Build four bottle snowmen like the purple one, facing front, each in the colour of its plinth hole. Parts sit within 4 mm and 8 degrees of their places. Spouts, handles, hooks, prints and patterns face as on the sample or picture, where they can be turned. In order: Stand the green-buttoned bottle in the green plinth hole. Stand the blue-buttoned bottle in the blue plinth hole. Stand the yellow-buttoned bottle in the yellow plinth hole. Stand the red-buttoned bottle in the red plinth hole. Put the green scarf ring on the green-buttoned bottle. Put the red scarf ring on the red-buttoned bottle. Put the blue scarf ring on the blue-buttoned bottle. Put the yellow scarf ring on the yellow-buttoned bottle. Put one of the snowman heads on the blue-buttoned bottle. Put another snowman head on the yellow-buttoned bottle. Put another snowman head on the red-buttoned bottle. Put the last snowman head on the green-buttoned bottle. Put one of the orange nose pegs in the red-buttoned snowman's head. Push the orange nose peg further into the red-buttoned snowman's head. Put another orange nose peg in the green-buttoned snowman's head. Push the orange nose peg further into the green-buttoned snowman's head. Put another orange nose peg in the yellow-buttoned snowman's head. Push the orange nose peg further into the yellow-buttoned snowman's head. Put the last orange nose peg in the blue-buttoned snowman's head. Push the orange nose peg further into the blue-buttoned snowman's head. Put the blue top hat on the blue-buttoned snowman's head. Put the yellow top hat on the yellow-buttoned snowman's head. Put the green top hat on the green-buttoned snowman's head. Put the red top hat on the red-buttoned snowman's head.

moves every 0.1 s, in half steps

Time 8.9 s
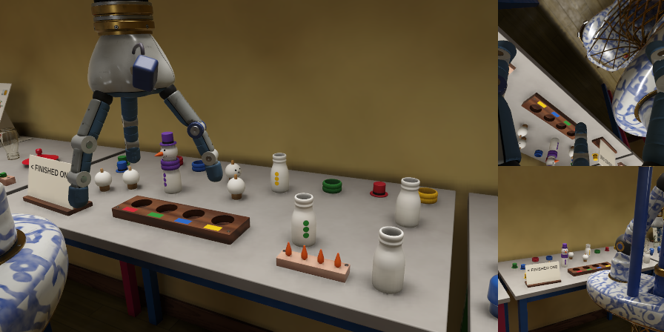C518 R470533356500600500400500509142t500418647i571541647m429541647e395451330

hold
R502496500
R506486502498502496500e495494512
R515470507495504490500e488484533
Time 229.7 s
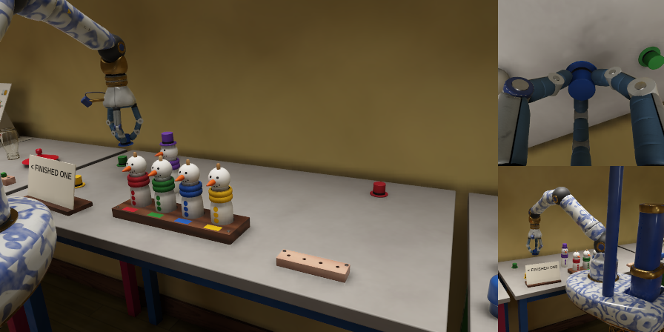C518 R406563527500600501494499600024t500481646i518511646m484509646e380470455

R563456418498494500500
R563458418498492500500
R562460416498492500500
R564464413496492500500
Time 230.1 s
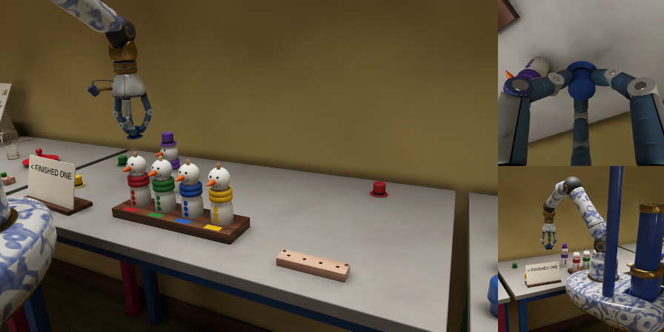C518 R419554509500600501489499599024t500481646i518511646m484509646e385458442

R566466413496492500500
R564468415498492500500
R564470413498492500500
R564470413498492500500
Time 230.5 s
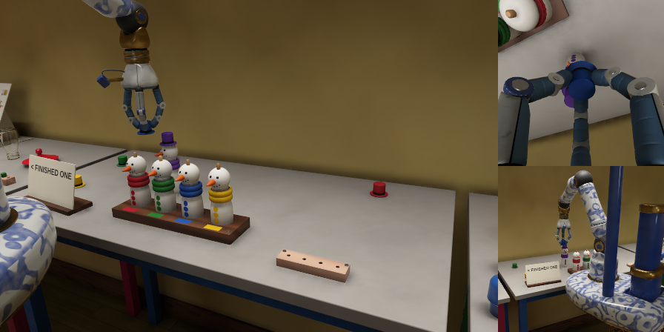C518 R433547490499600501483499599024t500481646i518511646m484509646e390450430

R564472413498492500500
R564476413498492500500
R566480413498494500500
R566484413498494500500
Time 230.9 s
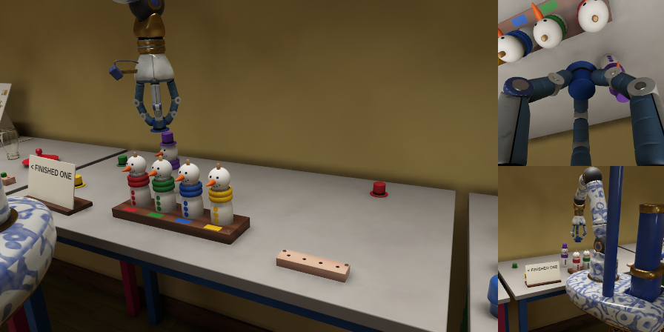C518 R447542471499600500477499597024t500481646i518511646m484509646e393447419

R566490413498494500500
R564500415
R555518426498496498500e516502499
R542534443e517506511
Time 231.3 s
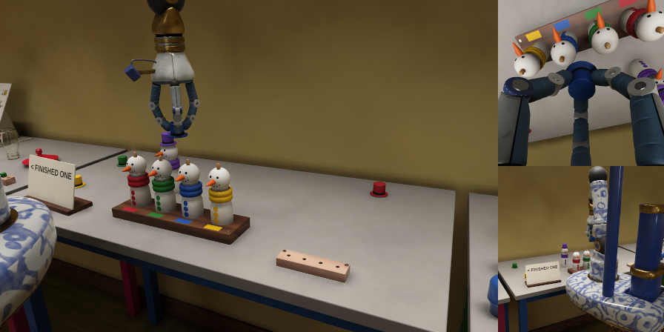C518 R461542452499600500473500596024t500481646i518511646m484509646e397446416

R526538466e517508515
R511536485500500500500
R504522496i481488489
hold
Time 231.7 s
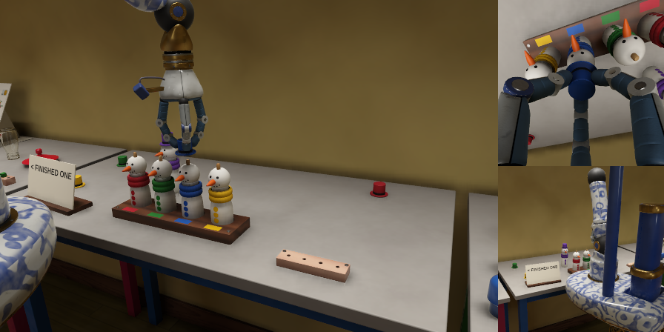C518 R465549448499600500473500596024t500481646i518511646m484509646e400447418

hold
hold
hold
R500504502
R502508504
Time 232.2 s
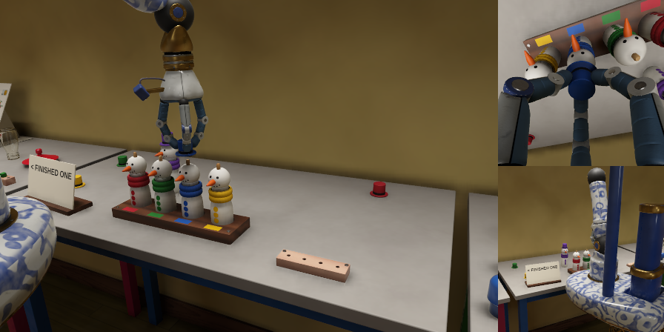C518 R465550448499600500473500596024t500481646i518510646m484509646e400448419

R502510504
R502510502
R500512500
R500512500
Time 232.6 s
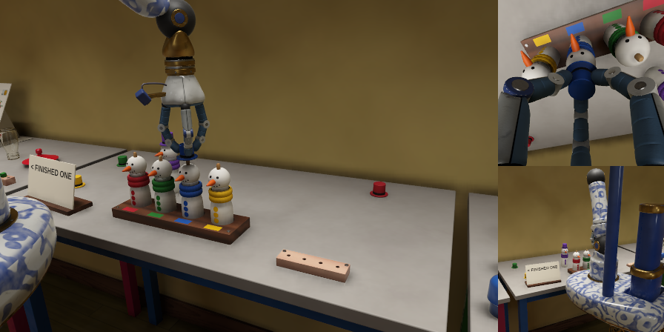C518 R465552448499600500473500596024t500481646i518510646m484509646e401448420

R500512500498500500500
R500512500
R502510502
R502506502
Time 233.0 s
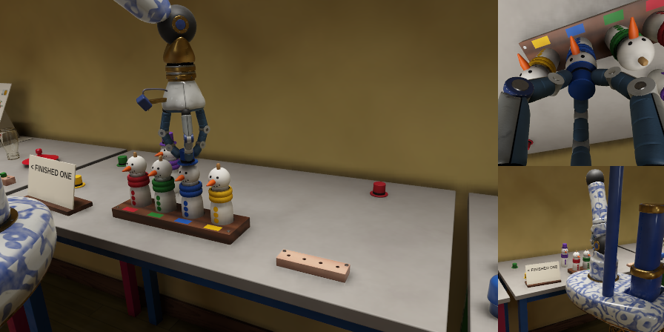C518 R465555448499600499473501596024t500481646i518510646m484509646e402449422

R502504502
R500504502
hold
R500500500
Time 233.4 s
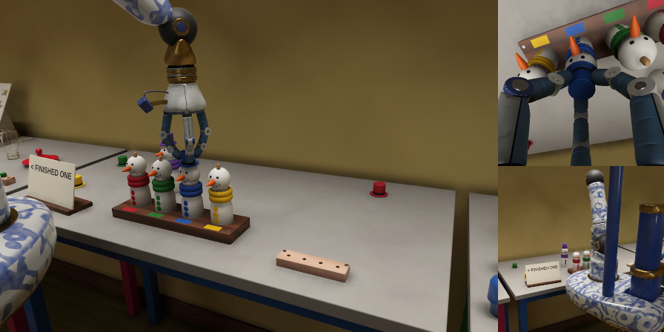C518 R465556449499600499473501596024t500481646i518510646m484509646e403450422

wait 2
Rt500511495i485491492m514492493
Rt500504499i495497498m505497498
Rt500499500i501500500m499500500
Rt500499500i501501500m499501500
Rt500498500i501501500m499501500
